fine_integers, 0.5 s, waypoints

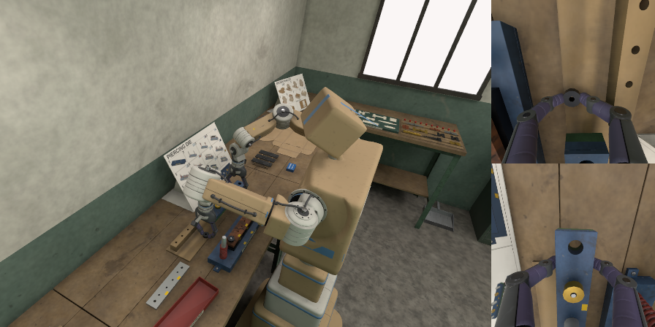R 450 -119 56, 0 -1 -100, -100 -6 0, 42, tips 0 -28 145, 0 31 146. L 416 179 22, 0 0 -100, 100 8 0, 19, tips 0 16 145, 0 -19 146. Base. Camera -93 849 938, 39 -74 -55, -86 -50 7
45000,-11896,5617,22817,-21493,84,4234,0,-2824,14508,0,3070,14606,41645,17889,2245,21339,23050,31,1902,0,1627,14473,0,-1935,14565,0,0,0

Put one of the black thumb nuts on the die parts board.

44986,-11856,5672,22838,-21475,90,2781,0,1290,12359,0,-2669,10916,41622,17851,2193,21444,22960,11,3811,0,2832,14580,0,-2832,14608,-5,-24,5
